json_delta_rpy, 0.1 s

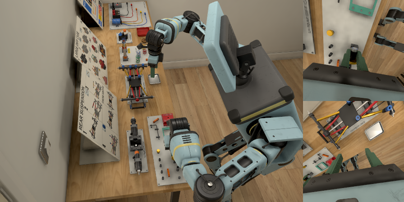R 449 -333 174, 1 0 -100, -33 -95 0, 70. L 404 114 41, 0 0 -100, -100 -1 0, 19. Base. Camera 604 795 1147, -8 -68 -73, -99 12 0

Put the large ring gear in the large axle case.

{"left": {"position": {"x": 3.7, "y": -1.4, "z": 13.1}, "grip": 0.08}}
